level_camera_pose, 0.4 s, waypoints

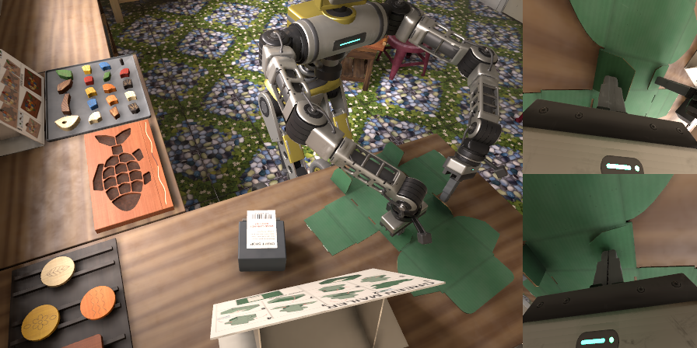R 386 847 508, 21 97 13, -83 25 -50, 0. L 535 822 603, -28 88 -38, -76 -44 -47, 0. Base. Camera 867, 0 77 64, 100 0 0
R597712377521597513417525450000 L634706401472588462424456453000 B500500500

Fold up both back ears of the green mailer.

R597714377522597513417526450005 L627713396483596477418474449000
